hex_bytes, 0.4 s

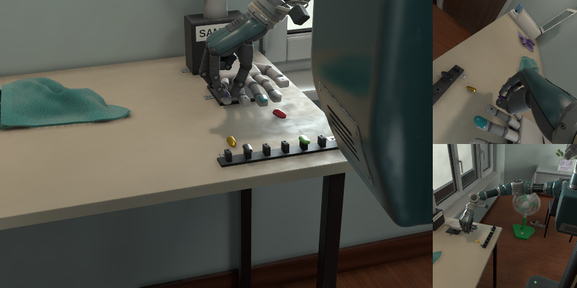R 8 455 1098, -10 99 3, -97 -9 -24, 7, tips 18 31 125, 21 54 125, 4 52 118, -9 33 68, -20 34 60. Base. Camera 534, -1 46 89, 100 2 0

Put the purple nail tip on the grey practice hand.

800800800800800800FA1800800800800800800810778806800800800800800800800800800
